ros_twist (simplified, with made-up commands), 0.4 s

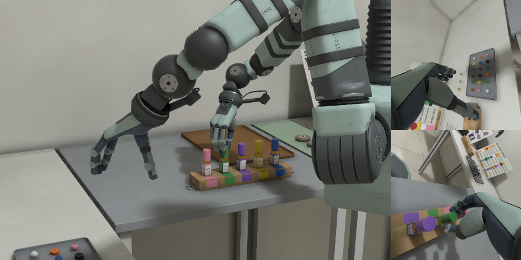R 477 -340 900, 0 -1 -100, 13 99 -1, 26, tips 12 20 104, 20 58 105, 5 58 106, -8 34 55. L 433 287 1053, 0 0 -100, -100 0 0, 81, tips 13 10 103, 18 -89 104, 3 -89 105, -11 -90 102. Base. Camera -79 1223 1444, 36 -89 -29, -92 -38 0

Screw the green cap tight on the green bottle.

right_twist: {linear: {x: -0.001, y: 0.000, z: -0.004}, angular: {x: -0.01, y: 0.00, z: 1.98}}
right_gripper: {position: 0.026}
right_thumb: {thumb_x: 0.000, thumb_y: 0.000, thumb_z: 0.000}
right_index: {index_x: 0.000, index_y: 0.000, index_z: 0.000}
right_middle: {middle_x: 0.000, middle_y: 0.000, middle_z: 0.000}
right_ring: {ring_x: 0.000, ring_y: 0.000, ring_z: 0.000}
left_twist: {linear: {x: 0.000, y: 0.000, z: 0.000}, angular: {x: 0.00, y: 0.00, z: 0.00}}
left_gripper: {position: 0.081}
left_thumb: {thumb_x: 0.000, thumb_y: 0.000, thumb_z: 0.000}
left_index: {index_x: 0.000, index_y: 0.000, index_z: 0.000}
left_middle: {middle_x: 0.000, middle_y: 0.000, middle_z: 0.000}
left_ring: {ring_x: 0.000, ring_y: 0.000, ring_z: 0.000}
cmd_vel: {linear: {x: 0.000, y: 0.000}, angular: {z: 0.000}}
